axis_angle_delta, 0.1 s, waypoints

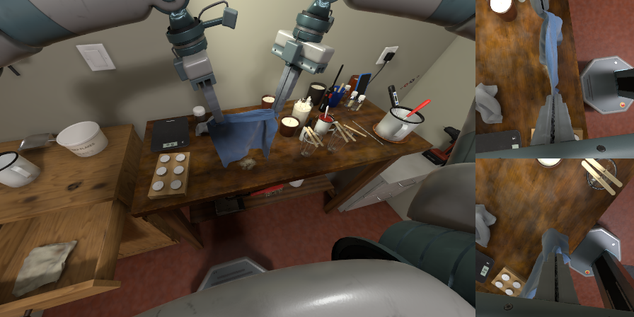R 502 -237 408, 0 20 -98, -91 -40 -8, 2. L 500 -61 407, 0 -22 -98, -100 0 0, 2. Base. Head -14 50. Camera 130 -21 672, 62 -16 -77, -25 -97 0

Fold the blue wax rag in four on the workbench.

right position: -0.2 -0.1 -0.1; rotation: 0.00 -0.19 0.98 6.8; gripper: 0.0
left position: -0.1 0.1 0.0; rotation: 0.69 0.37 -0.62 0.1; gripper: 0.0
base: 0.0 0.0 0.0
head: 0.0 -0.1
